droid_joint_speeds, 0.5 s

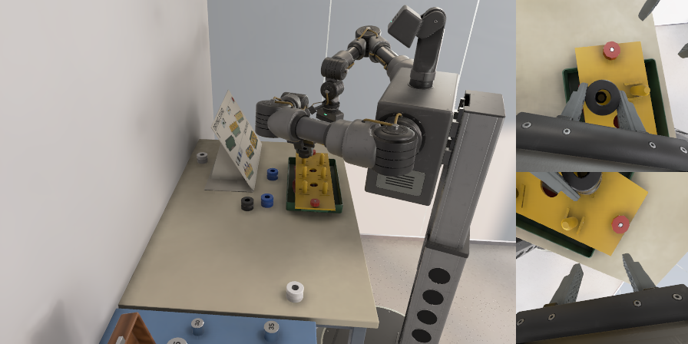R joints 111 53 -118 136 -73 1 110, 381 -330 131, 0 0 -100, 86 -50 0, 62. L joints 87 -13 -98 80 -52 -3 -88, 445 -230 99, 0 -50 -87, -100 0 0, 44. Torso joints 771. Base. Camera -10 1181 838, 37 -79 -49, -90 -43 0

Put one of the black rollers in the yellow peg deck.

[0.00, -0.01, 0.00, 0.00, 0.00, 0.00, 0.01, 0.43, -0.09, -0.01, -0.07, -0.06, 0.07, -0.03, -0.08, 0.51, 0.000, 0.000, 0.000, 0.000]
